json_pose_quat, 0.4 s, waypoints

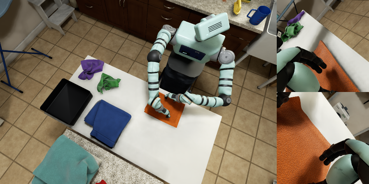R 624 3 847, 7 0 -100, 0 100 0, 48, tips 13 9 104, 18 70 105, 4 70 105. L 487 6 848, 0 0 -100, 0 100 0, 48, tips 13 -9 105, 18 -70 105, 4 -70 105. Base. Camera 972 -49 2014, -34 -16 -93, -45 89 1
{"right": {"position": [0.624, 0.003, 0.847], "rotation": [0.034, 0.002, 0.999, -0.002], "gripper": 0.048, "thumb": [0.013, 0.009, 0.104], "index": [0.018, 0.070, 0.105], "middle": [0.004, 0.070, 0.105]}, "left": {"position": [0.487, 0.006, 0.848], "rotation": [0.001, -0.001, -1.000, -0.001], "gripper": 0.048, "thumb": [0.013, -0.009, 0.105], "index": [0.018, -0.070, 0.105], "middle": [0.004, -0.070, 0.105]}, "base": [0.000, 0.000, 0.000]}

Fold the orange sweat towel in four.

{"right": {"position": [0.623, 0.003, 0.820], "rotation": [0.036, 0.001, 0.999, 0.000]}, "left": {"position": [0.487, 0.005, 0.821], "rotation": [0.001, 0.000, -1.000, 0.000], "thumb": [0.013, -0.009, 0.104], "middle": [0.003, -0.070, 0.106]}}
